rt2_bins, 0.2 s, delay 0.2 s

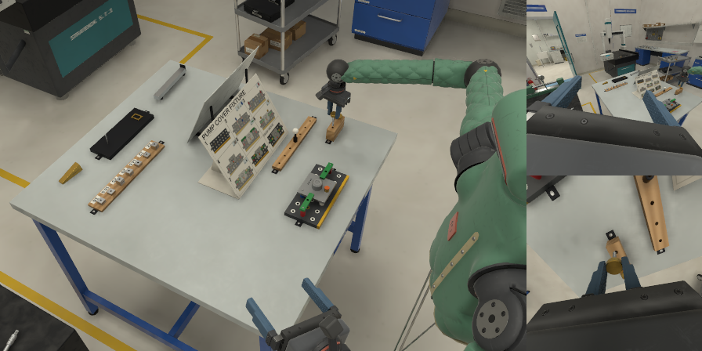R 462 -846 139, 0 0 -100, 85 -53 0, 27. L 526 305 693, 65 -76 -7, -74 -61 -30, 110. Base. Camera 468 743 1491, 12 -66 -74, -99 -15 -3

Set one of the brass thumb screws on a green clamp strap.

0 133 157 130 128 128 158 254 128 128 128 128 128 128 0 128 128 128
